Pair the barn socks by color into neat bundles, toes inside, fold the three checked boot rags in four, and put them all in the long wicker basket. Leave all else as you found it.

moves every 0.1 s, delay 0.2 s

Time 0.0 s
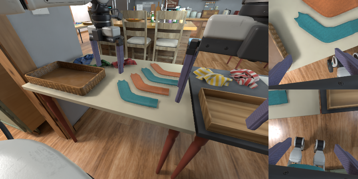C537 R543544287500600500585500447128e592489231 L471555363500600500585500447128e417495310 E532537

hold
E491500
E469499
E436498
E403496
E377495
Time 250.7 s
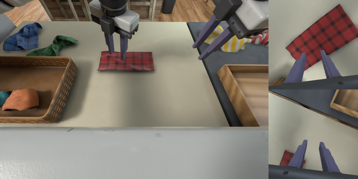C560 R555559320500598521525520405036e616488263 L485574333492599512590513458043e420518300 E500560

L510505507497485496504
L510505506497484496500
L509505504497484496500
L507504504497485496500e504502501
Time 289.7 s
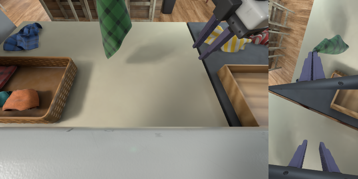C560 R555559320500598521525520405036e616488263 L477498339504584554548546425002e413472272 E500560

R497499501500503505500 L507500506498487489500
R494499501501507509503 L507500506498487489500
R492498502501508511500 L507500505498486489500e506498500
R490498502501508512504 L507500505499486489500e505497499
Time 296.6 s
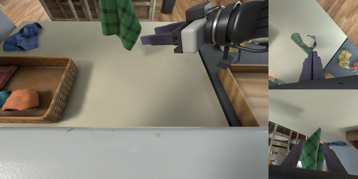C560 R512550329437550560431500428056e624504264 L484500345528595517559469574002e429475281 E500560

R499502499500489501500 L490504488488491494500e488505501
R499502500500490500500e502502497 L490504487488491494500
R499501500500490500500e503509500 L489504487488490495500
R499502499500489501500 L490503488488490495500
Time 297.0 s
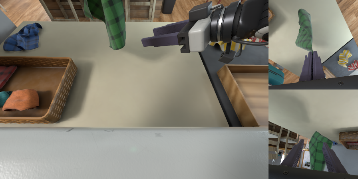C560 R512551329429550550443500418056e626503261 L480502340534594505546479586002e423477282 E500560

R498502499501489501500 L490503488488491495500
R498502499501490500500 L490504488488491495500
R498502499500490500500 L491504489488491495500
R498502498500489500500 L492503490488491494500
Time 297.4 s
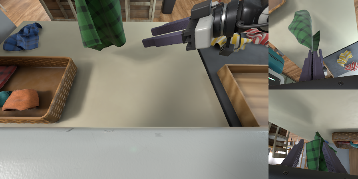C560 R511552329421549538456500410056e627510262 L475503334542591494531492595002e417480281 E500560

R499503498500489501500 L493502490488491494500
R499503499500490501500 L493502491488491495500
R499502499501490500500 L494503493488491495500
R498502499501489500500 L495502494488491495500
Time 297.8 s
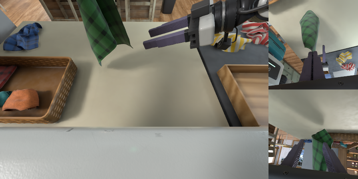C560 R511553328416548525471499404056e627517265 L472504330551585484518508598002e410483281 E500560

R498502499500490501500 L496501495489491495500
R498501499500490501500 L498501497493494497500
R499501499500490501500
R499501499500490500500
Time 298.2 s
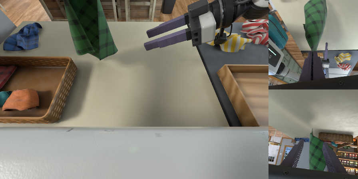C560 R510553328413547512486500401056e625521269 L470505328559578479507522597002e405487281 E500560

R499501500501490500500
R499501500
R500501500500498500500
hold
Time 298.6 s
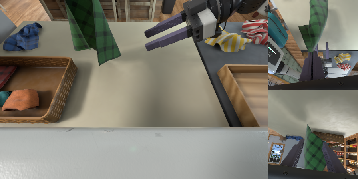C560 R510554328412547501500500400056e622523273 L470505328559578479507522597002e405487281 E500560

hold
R500500500
hold
hold
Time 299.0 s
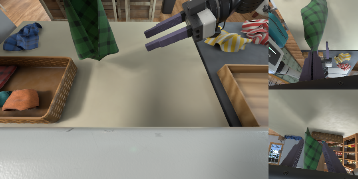C560 R510554328412547500500500400056e622523274 L470505328559578479507522597002e405487281 E500560

hold
hold
hold
hold
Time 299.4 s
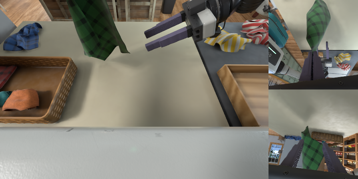C560 R510554328412547500500500400056e622523274 L470505328559578479507522597002e405487281 E500560

hold
hold
hold
hold
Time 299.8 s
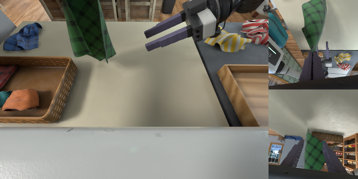C560 R510554328412547500500500400056e622523274 L470505328559578479507522597002e405487281 E500560

hold
hold
hold
hold
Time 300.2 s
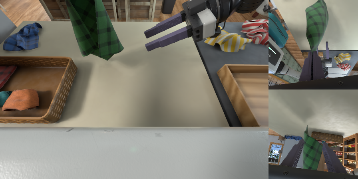C560 R510554328412547500500500400056e622523274 L470505328559578479507522597002e405487281 E500560

hold
hold
hold
hold
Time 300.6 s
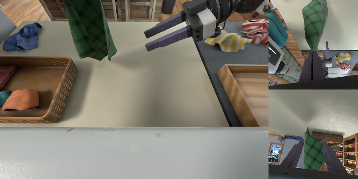C560 R510554328412547500500500400056e622523274 L470505328559578479507522597002e405487281 E500560

hold
hold
hold
hold
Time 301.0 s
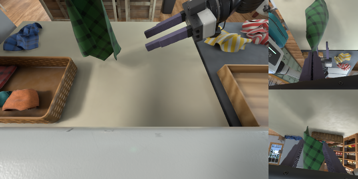C560 R510554328412547500500500400056e622523274 L470505328559578479507522597002e405487281 E500560

hold
hold
hold
hold
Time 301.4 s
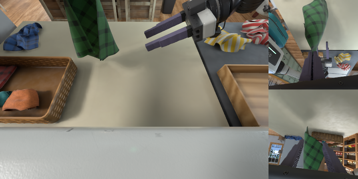C560 R510554328412547500500500400056e622523274 L470505328559578479507522597002e405487281 E500560

hold
hold
hold
hold
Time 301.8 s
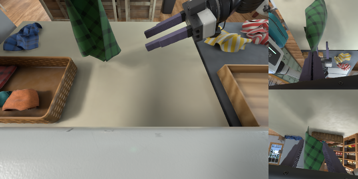C560 R510554328412547500500500400056e622523274 L470505328559578479507522597002e405487281 E500560

hold
hold
hold
hold
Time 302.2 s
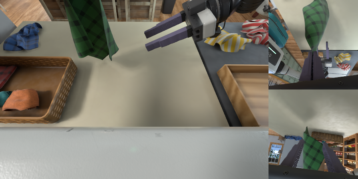C560 R510554328412547500500500400056e622523274 L470505328559578479507522597002e405487281 E500560

hold
hold
hold
hold
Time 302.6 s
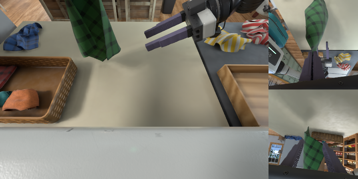C560 R510554328412547500500500400056e622523274 L470505328559578479507522597002e405487281 E500560

hold
hold
hold
hold
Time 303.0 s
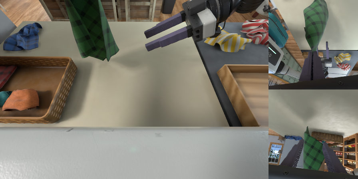C560 R510554328412547500500500400056e622523274 L470505328559578479507522597002e405487281 E500560

hold
hold
hold
hold
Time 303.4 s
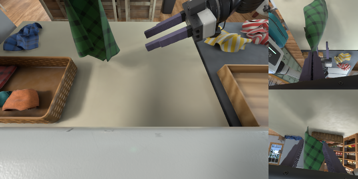C560 R510554328412547500500500400056e622523274 L470505328559578479507522597002e405487281 E500560

hold
hold
hold
hold
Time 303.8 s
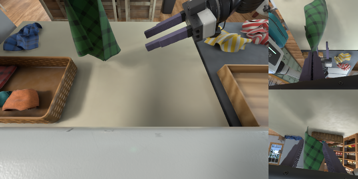C560 R510554328412547500500500400056e622523274 L470505328559578479507522597002e405487281 E500560

hold
hold
hold
hold
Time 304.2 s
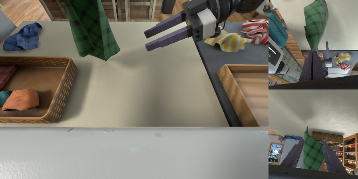C560 R510554328412547500500500400056e622523274 L470505328559578479507522597002e405487281 E500560

hold
hold
hold
hold
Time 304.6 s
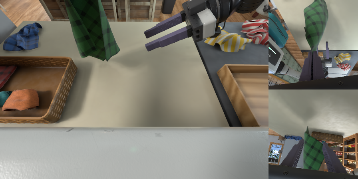C560 R510554328412547500500500400056e622523274 L470505328559578479507522597002e405487281 E500560

hold
hold
hold
hold
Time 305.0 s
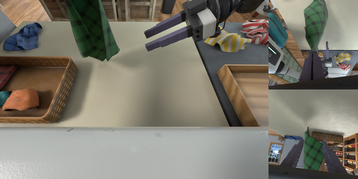C560 R510554328412547500500500400056e622523274 L470505328559578479507522597002e405487281 E500560

hold
hold
hold
hold
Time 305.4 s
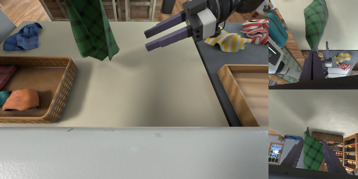C560 R510554328412547500500500400056e622523274 L470505328559578479507522597002e405487281 E500560

hold
hold
hold
hold
hold
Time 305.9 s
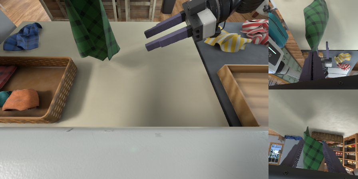C560 R510554328412547500500500400056e622523274 L470505328559578479507522597002e405487281 E500560

hold
hold
hold
hold
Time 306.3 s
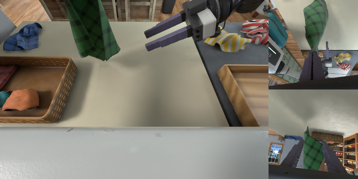C560 R510554328412547500500500400056e622523274 L470505328559578479507522597002e405487281 E500560

hold
hold
hold
hold
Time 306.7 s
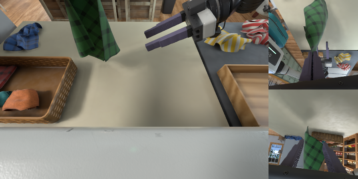C560 R510554328412547500500500400056e622523274 L470505328559578479507522597002e405487281 E500560

hold
hold
hold
hold
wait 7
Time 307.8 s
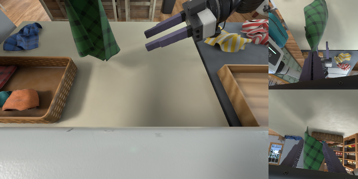C560 R510554328412547500500500400056e622523274 L470505328559578479507522597002e405487281 E500560

hold
hold
hold
hold
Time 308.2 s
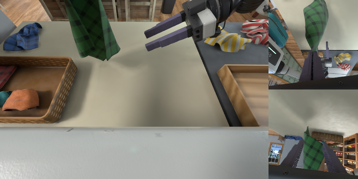C560 R510554328412547500500500400056e622523274 L470505328559578479507522597002e405487281 E500560

hold
hold
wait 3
R500500500500501500500
R500500499499505499500 L500500501500498500500
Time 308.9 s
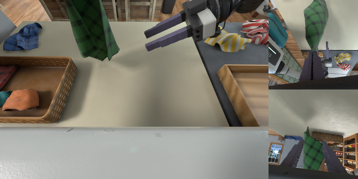C560 R510554328412547500500500400056e622523274 L470505328559578479507522597002e405487281 E500560

R500500498499509498500 L501500502500496499500
R499499496500510498500 L501499503500495499500
R499499496499510497500 L500499504500495500500
R499499495499510497500 L500500504501495500500
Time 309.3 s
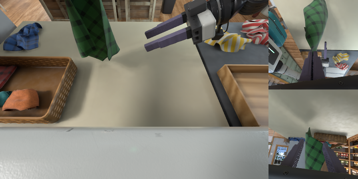C560 R510554327413549509489500401056e624521270 L471505329560578481503521598002e404487280 E500560

R498499494499510497500 L501500504501495500500
R498499494499511498500 L501500505500495500500
R499499494499511498500e501480491 L501500506500495500500e500496498
R499499494499510497500 L501500507500495500500
